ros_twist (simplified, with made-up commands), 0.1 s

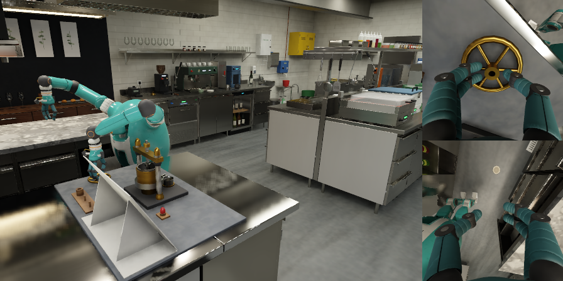R 364 -382 257, -1 -1 -100, 16 -99 0, 37, tips 0 -28 145, 12 26 147, -12 27 147. L 442 221 38, 0 1 -100, -94 -33 0, 36, tips 0 27 145, 12 -26 146, -12 -26 147. Base. Camera 1219 1501 658, -78 -55 -30, -58 82 0

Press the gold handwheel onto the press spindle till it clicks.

right_twist: {linear: {x: 0.000, y: 0.000, z: 0.000}, angular: {x: 0.00, y: 0.00, z: 0.00}}
right_gripper: {position: 0.038}
right_thumb: {thumb_x: 0.000, thumb_y: 0.000, thumb_z: 0.000}
right_index: {index_x: 0.000, index_y: 0.000, index_z: 0.000}
right_middle: {middle_x: 0.000, middle_y: 0.000, middle_z: 0.000}
left_twist: {linear: {x: 0.000, y: 0.000, z: 0.000}, angular: {x: 0.00, y: 0.00, z: 0.00}}
left_gripper: {position: 0.027}
left_thumb: {thumb_x: 0.000, thumb_y: -0.024, thumb_z: 0.000}
left_index: {index_x: 0.000, index_y: 0.025, index_z: 0.000}
left_middle: {middle_x: 0.000, middle_y: 0.029, middle_z: -0.005}
cmd_vel: {linear: {x: 0.000, y: 0.000}, angular: {z: 0.00}}
